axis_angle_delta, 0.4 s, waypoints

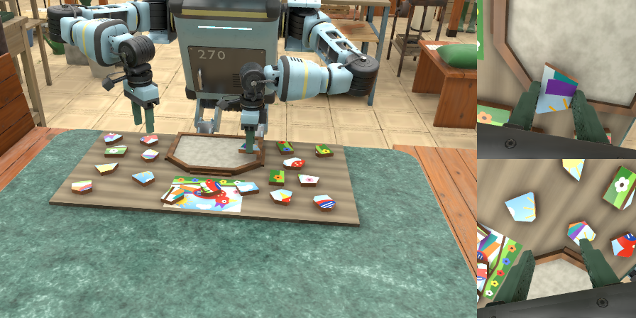R 506 -185 153, -1 0 -100, -70 -71 0, 55. L 432 109 71, 0 0 -100, -100 3 0, 39. Base. Camera 1633 176 716, -86 -7 -50, -10 100 2

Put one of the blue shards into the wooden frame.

right position: 2.6 -7.0 -5.2; rotation: -0.01 -0.02 -1.00 15.0
left position: -0.4 -10.0 0.1; rotation: 0.00 0.00 -1.00 42.0; gripper: 0.0
base: 0.0 0.0 0.0
